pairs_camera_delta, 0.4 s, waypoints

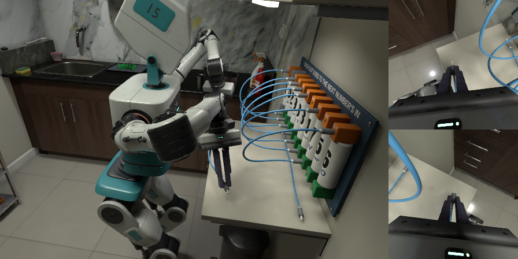R 98 172 777, 13 99 9, -97 15 -17, 13. L 135 -86 1153, 21 63 75, 91 15 -38, 13. Base. Camera 582, 4 -87 -48

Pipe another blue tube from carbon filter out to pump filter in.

R: position x=+24 y=-11 z=-33 rotation rx=+2.8 ry=-22.7 rz=-16.1 grip=-7 | L: position x=+13 y=-37 z=-127 rotation rx=-3.3 ry=+22.4 rz=+8.4 grip=-13 | base forward=+0 left=+0 turn_left=+0.0
